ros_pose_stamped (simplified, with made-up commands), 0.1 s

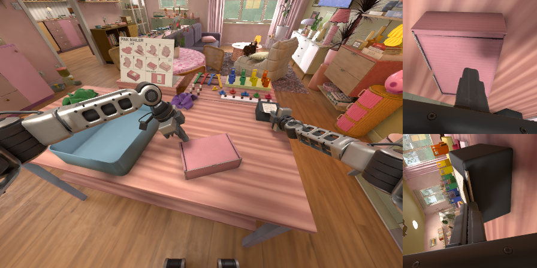R 713 -384 886, 95 -5 -30, -30 2 -95, 0. L 475 63 939, 1 -42 -91, 100 3 0, 0. Base. Head 0 45. Camera 120 1 1318, 71 0 -71, 0 -100 0
right_pose: {position: {x: 0.7126, y: -0.3837, z: 0.8859}, orientation: {x: -0.554, y: 0.587, z: -0.427, w: 0.407}}
right_gripper: {position: 0.0000}
left_pose: {position: {x: 0.4752, y: 0.0632, z: 0.9395}, orientation: {x: 0.679, y: 0.701, z: -0.151, w: 0.156}}
left_gripper: {position: 0.0000}
base: {forward: 0.0000, left: 0.0000, turn_left: 0.000}
head: {pan: 0.001, tilt: 0.787}

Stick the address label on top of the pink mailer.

right_pose: {position: {x: 0.7119, y: -0.3838, z: 0.8810}, orientation: {x: -0.559, y: 0.590, z: -0.422, w: 0.401}}
left_pose: {position: {x: 0.4758, y: 0.0630, z: 0.9392}, orientation: {x: 0.679, y: 0.702, z: -0.152, w: 0.155}}
left_gripper: {position: 0.0002}
head: {pan: 0.002, tilt: 0.787}
